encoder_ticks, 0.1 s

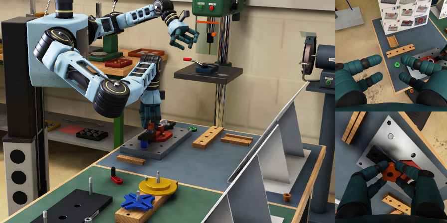R joints 58 34 -71 119 -113 102 147, 374 -80 99, 0 0 -100, -35 94 0, 10, tips 20 -12 129, 19 15 130, -19 16 130, -19 -17 130. L joints 68 80 -49 119 -82 61 -92, 510 238 331, 56 -49 -67, -65 -76 0, 29, tips 19 23 109, 19 -23 109, -19 -23 109, -19 22 109. Torso joints 779. Base. Camera 510 -1755 655, -4 96 -29, 100 5 3
2713,2440,1239,3398,762,3205,3720,10,20,-12,129,19,15,130,-19,16,130,-19,-17,130,2827,2953,1488,3401,1112,2741,1001,29,19,23,109,19,-23,109,-19,-23,109,-19,22,109,779,0,0,2048

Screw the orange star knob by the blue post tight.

2710,2444,1242,3401,761,3206,3740,41,19,-30,131,19,29,131,-19,29,131,-19,-29,131,2828,2951,1488,3402,1110,2743,1005,29,19,22,109,19,-23,109,-19,-23,109,-19,22,109,779,0,0,2048
